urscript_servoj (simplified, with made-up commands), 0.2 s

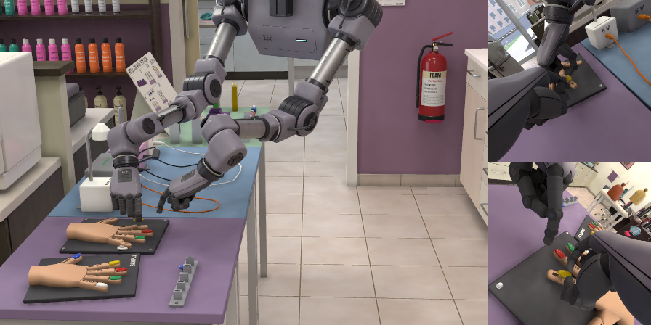R joints 44 -13 42 18 -58 -46, 670 -56 36, 2 2 -100, 68 74 3, 2, tips 15 33 109, 22 56 110, 5 45 63, -12 43 56, -28 40 51. L joints 33 -11 67 26 -77 -47, 604 53 58, -6 -15 -99, -60 80 -8, 0, tips 27 -83 88, 26 -110 121, 5 -41 64, -11 -37 59, -27 -37 55. Torso joints 498. Base. Camera 1857 1274 739, -74 -60 -30, -63 78 -2
right: servoj([0.7727, -0.2238, 0.7330, 0.3098, -1.0060, -0.8112])
right: rq_move(250)
right: set_thumb([0.015, 0.033, 0.109])
right: set_index([0.022, 0.056, 0.110])
right: set_middle([0.005, 0.045, 0.063])
right: set_ring([-0.012, 0.043, 0.056])
right: set_little([-0.028, 0.040, 0.051])
left: servoj([0.5678, -0.2001, 1.1684, 0.4574, -1.3422, -0.8228])
left: rq_move(255)
left: set_thumb([0.027, -0.083, 0.088])
left: set_index([0.026, -0.110, 0.121])
left: set_middle([0.005, -0.041, 0.064])
left: set_ring([-0.011, -0.037, 0.059])
left: set_little([-0.027, -0.037, 0.055])
set_torso([0.498])
set_base([0.000, 0.000, 0.0000])

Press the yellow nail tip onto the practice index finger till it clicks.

right: rq_move(254)
right: set_thumb([0.017, 0.044, 0.104])
right: set_index([0.021, 0.047, 0.104])
right: set_middle([0.005, 0.045, 0.064])
left: servoj([0.5752, -0.2075, 1.1489, 0.4557, -1.3353, -0.8395])
left: set_index([0.027, -0.111, 0.121])
left: set_middle([0.005, -0.040, 0.064])
left: set_ring([-0.011, -0.038, 0.059])
set_base([0.000, 0.000, 0.0001])
